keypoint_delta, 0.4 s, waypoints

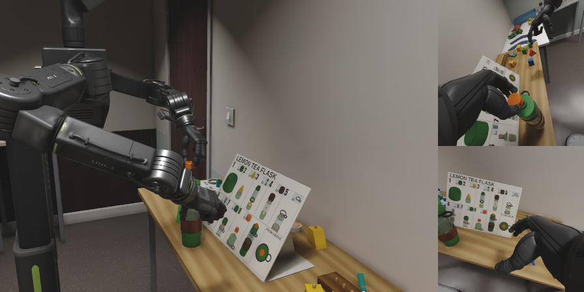R -39 359 768, -14 87 48, 96 0 28, 67, tips 12 -1 104, 20 79 105, 5 79 105, -8 34 56, -18 33 50. L -84 314 1058, -15 97 -18, -81 -1 59, 21, tips 13 -21 104, 20 -56 105, 4 -55 106, -9 -36 47, -18 -35 43. Base. Camera 586, 0 24 97, 100 -2 0

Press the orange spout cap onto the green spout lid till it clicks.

R500500501495499498504499501t500499500m500500500r500500500l500500500 L505521490512501495486500509t501477492i498511497m500513495r500501501l500500500 B500500500
